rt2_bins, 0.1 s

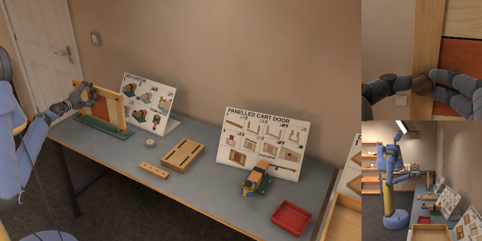R 644 99 263, 99 15 0, 0 -1 -100, 24, tips 0 -25 158, 15 21 159, -15 22 159. Base. Camera -213 -1374 1101, 62 57 -54, 67 -74 -2

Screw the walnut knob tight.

0 128 128 128 130 129 128 240 128 128 128 128 128 128 128 129 128 128 128 128
